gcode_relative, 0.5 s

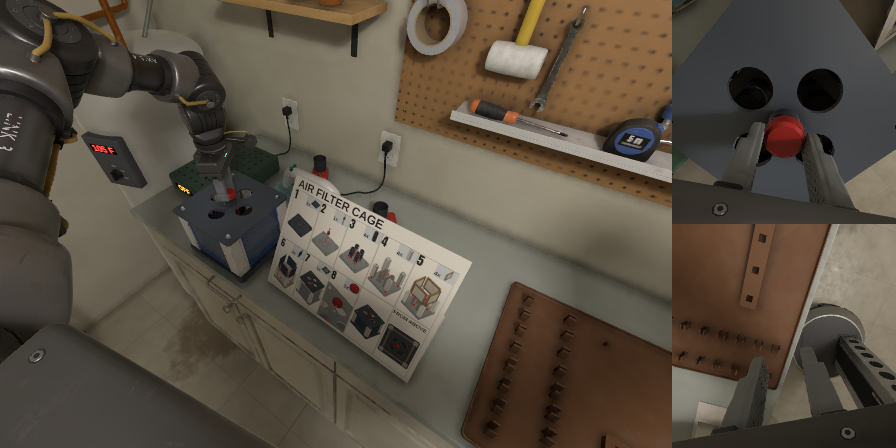R 340 -391 1198, 0 0 -100, -94 -33 0, 30. L 561 538 1081, 0 0 -100, -92 -40 0, 35. Base. Head 25 46. Camera 123 33 1588, 63 29 -72, 42 -91 0

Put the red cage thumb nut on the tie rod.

T2 G91 G1 X0.1 Y0.4 Z-3.0 A0.1 B0.1 C-0.1 S47.9
